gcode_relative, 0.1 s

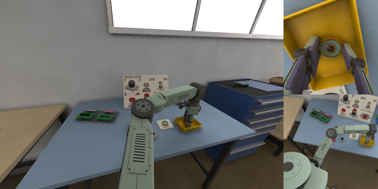R 707 -388 28, 0 0 -100, -98 21 0, 40. Base. Camera 247 -12 475, 90 -11 -42, -13 -99 0

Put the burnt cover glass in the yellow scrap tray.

G91 G1 X0.0 Y0.0 Z0.0 A0.0 B0.0 C0.0 S50.1
